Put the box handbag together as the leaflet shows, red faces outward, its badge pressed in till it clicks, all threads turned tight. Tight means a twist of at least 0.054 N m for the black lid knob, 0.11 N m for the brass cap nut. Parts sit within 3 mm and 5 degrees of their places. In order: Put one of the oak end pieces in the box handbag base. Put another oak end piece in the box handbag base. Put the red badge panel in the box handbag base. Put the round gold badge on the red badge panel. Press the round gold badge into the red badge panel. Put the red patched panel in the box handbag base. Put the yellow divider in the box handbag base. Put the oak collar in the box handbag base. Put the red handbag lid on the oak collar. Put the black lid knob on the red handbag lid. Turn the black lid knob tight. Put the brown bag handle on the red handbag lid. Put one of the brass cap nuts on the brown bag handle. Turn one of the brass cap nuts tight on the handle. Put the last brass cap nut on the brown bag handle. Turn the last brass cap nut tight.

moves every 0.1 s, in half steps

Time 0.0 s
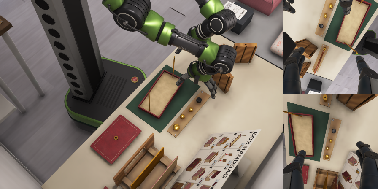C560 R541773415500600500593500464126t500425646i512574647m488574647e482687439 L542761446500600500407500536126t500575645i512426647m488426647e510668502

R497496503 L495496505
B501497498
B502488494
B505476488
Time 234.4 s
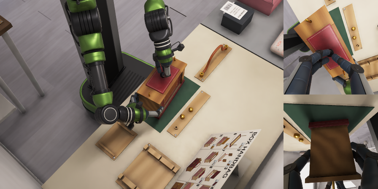C560 R494791409543559569415500553094t500445646i512556647m488556647e441705448 L509765431500600501542501409004t500511646i512490647m488490646e496703533

L503498503500364500500
L502496501498354499500
L503496503499350496500
L503496503499348496500
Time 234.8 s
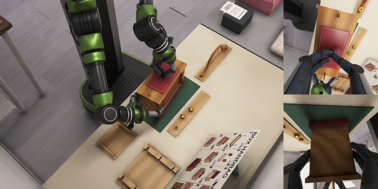C560 R494791409543559569415500553094t500445646i512556647m488556647e441705448 L509766431498600500590502456004t500511646i512490647m488490646e493698523

L502496506501348498500
L500496506501350498500
L500496506502350499500
L500500508504384499500
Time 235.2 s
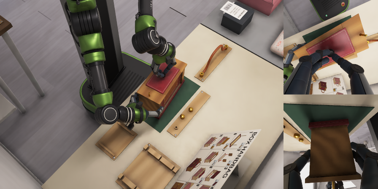C560 R494791409543559569415500553094t500445646i512556647m488556647e441705448 L509766432500600498588501548004t500511646i512490647m488490646e494688508

L500508508504430499500
L500510506502502499500
L499508502501570502500
L501506502501618502500
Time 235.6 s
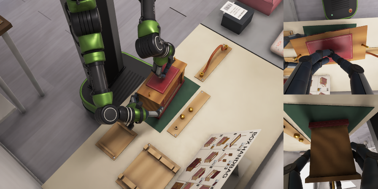C560 R494791409543559569415500553094t500445646i512556647m488556647e440705448 L509767431500600499579501561004t500511646i512491646m488490646e494685504

L501506504502642499500
L502504506501650498500
L502504506499652496500
L501504504499652496500i500498502
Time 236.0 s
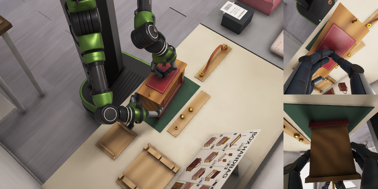C560 R494791409543559569415500553094t500445646i512556647m488556647e441705447 L509767431498600500600502496004t500511646i512491646m488490646e493696519

L501504504497652497500
L501504502497650497500
L502504501498644499500
L502500501495618497500
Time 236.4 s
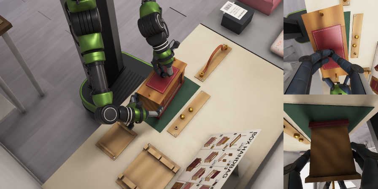C560 R494791409543559569415500553094t500445646i512556647m488556647e441705447 L508767431499600502556502417004t500511646i512491646m488490646e495702531

L504492499495576497500
L504488501496520499500i500498502
L502490501498458501500
L501492504498410501500i500501500
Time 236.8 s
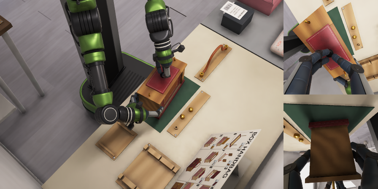C560 R494791409543559569415500553094t500445646i512556647m488556647e441705448 L509766431500600501536501407005t500511646i512488648m488490646e496703533

L501496504498376499500i500502499
L503496503498360499500
L503498503499352496500i500501499
L503496503499350496500
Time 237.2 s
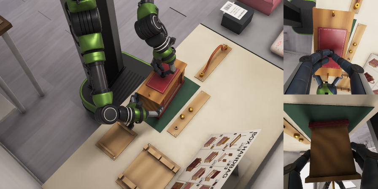C560 R494791409543559569415500553094t500445646i512556647m488556647e441705448 L509766432498600500589502454004t500511646i512490647m488490646e494699525

L501496504499348496500
L502496506501348498500
L500496506502348499500
L500496508502360499500
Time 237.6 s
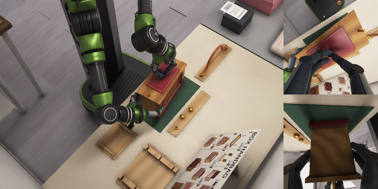C560 R494791409543559569415500553094t500445646i512556647m488556647e441705448 L509766432499600499593501537004t500511646i512490647m488490646e493690510

L500504508504402499500
L500510508504458499500
L499510504502532499500
L501506502500590500500
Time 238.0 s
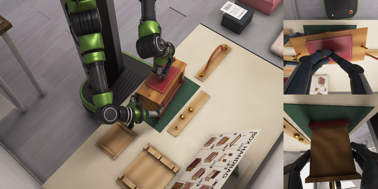C560 R494791409543559569415500553094t500445646i512556647m488556647e440705448 L509767432500600500574500567004t500511646i512491646m488490646e495684503

L501506502500628500500
L501504504502646499500i500498501
L502504506501652498500
L502504506499654498500
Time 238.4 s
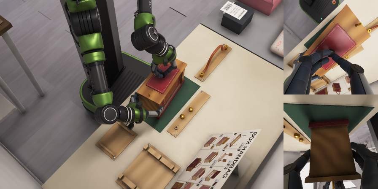C560 R494791409543559569415500553094t500445646i512556647m488556647e441705448 L509767431499600500600501499004t500511646i512491646m488490646e493694516

L501504504499654498500
L501504504497652497500i500498502
L501504502497646497500
L501504502495636497500
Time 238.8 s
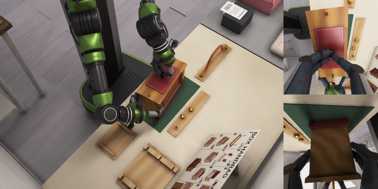C560 R494791409543559569415500553094t500445646i512556647m488556647e441705447 L508767431499600502565502424004t500511646i512491646m488490646e495701529

L502496501495602497500i500497502
L504490501
L504488501496494499500i500497502
L503490503498436501500
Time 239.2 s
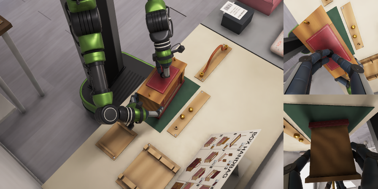C560 R494791409543559569415500553094t500445646i512556647m488556647e441705447 L509766431500600501531501405005t500511646i512489648m488490646e496703533

L501494504498392501500i500501500
L501496504498368499500i500502499
L502496501498356499500
L503496503499352496500i500501499
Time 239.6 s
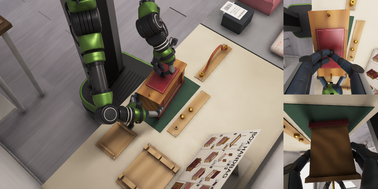C560 R494791409543559569415500553094t500445646i512556647m488556647e441705448 L509766432499600501583502444005t500511646i512490647m488490646e494700527

L503496503499350498500
L502496506501348498500
L502496506501348498500
L500496506501348498500
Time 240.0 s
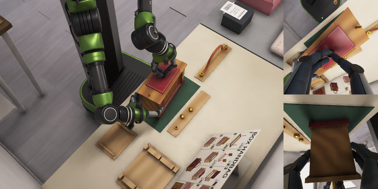C560 R494791409543559569415500553094t500445646i512556647m488556647e441705448 L509766432499600499597501525004t500511646i512490647m488490646e493692513

L500500506504374499500
L500506508504420499500
L500510506502488499500
L499508504500558500500
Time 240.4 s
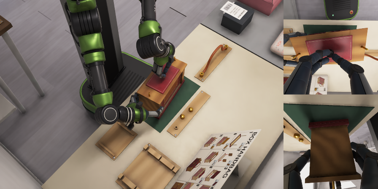C560 R494791409543559569415500553094t500445646i512556647m488556647e440705448 L509767432500600500571500570004t500511646i512490646m488490646e495683502

L501506502501610502500
L501506504502638499500
L501504504501648498500
L501504504499652498500
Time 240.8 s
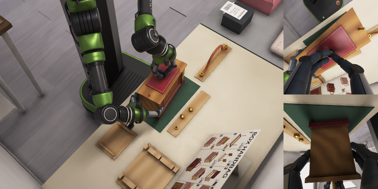C560 R494791409543559569415500553094t500445646i512556647m488556647e441705448 L509767431499600500599501512004t500511646i512491646m488490646e493693514

L501504504499654498500i500498502
L501504504499654496500
L503504503497650497500
L502504501495644497500
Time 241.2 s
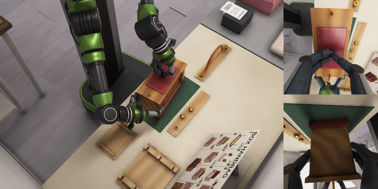C560 R494791409543559569415500553094t500445646i512556647m488556647e441705447 L508767431498600502581502441004t500511646i512491646m488490646e494700528

L502502501495626497500i500497502
L502494499493586498500
L502488501i500497502
hold
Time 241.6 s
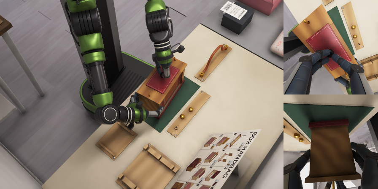C560 R494791409543559569415500553094t500445646i512556647m488556647e441705447 L509766431500600501528501404005t500511646i512489647m488490646e496703534

hold
Li500501499
hold
L501498502500500500500
hold
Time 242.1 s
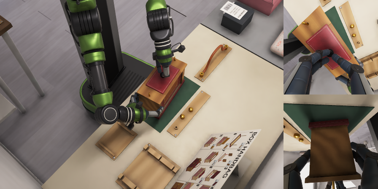C560 R494791409543559569415500553094t500445646i512556647m488556647e441705448 L509766431500600500526500403004t500511646i512490647m488490646e496703534

hold
hold
hold
L499498504500464500500t500506500i500494500m500494501
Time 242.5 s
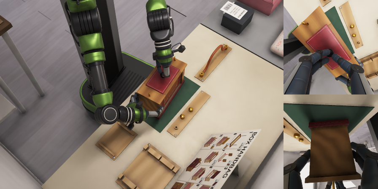C560 R494791409543559569415500553094t500445646i512556647m488556647e441705448 L509766431500600500526500404005t500511646i512490647m488489646e497703534

L501498504500426500500t500511500i500490500m500490501
L501498504500398500500t500509500m500491500
L501498502499388498500
L501496502499384498500
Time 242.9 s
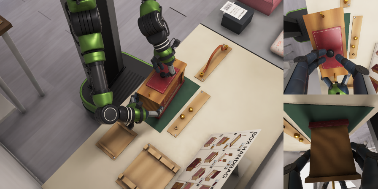C560 R494791409543559569415500553094t500445646i512556647m488556647e441705448 L509766432499600501572501431024t500521646i512480647m488480646e495702530

L501498502499382498500
L501496502499382498500
L501498504499388498500
L501510504499420498500
